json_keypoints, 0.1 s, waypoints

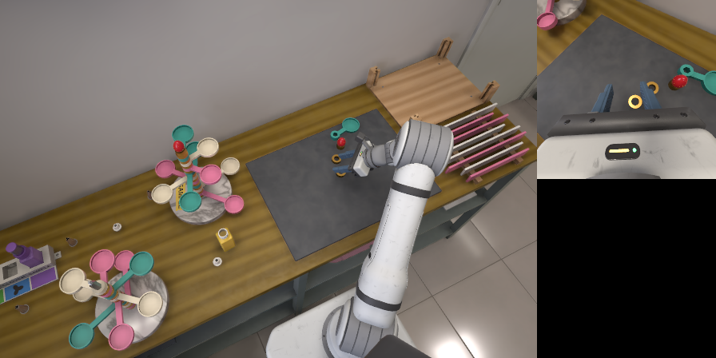R 554 -250 103, 54 46 -71, 65 -76 0, 48. Base. Camera 33 199 1193, 46 -17 -87, -42 -91 -5
{"arm": {"points": [489.4, -305.6, 187.4, 531.7, -224.7, 102.4, 576.1, -276.3, 102.7]}, "base": [0.0, 0.0, 0.000]}

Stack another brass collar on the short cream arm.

{"arm": {"points": [492.7, -321.8, 169.8, 534.6, -240.9, 84.6, 579.4, -292.3, 85.1]}, "base": [0.3, 0.0, 0.000]}
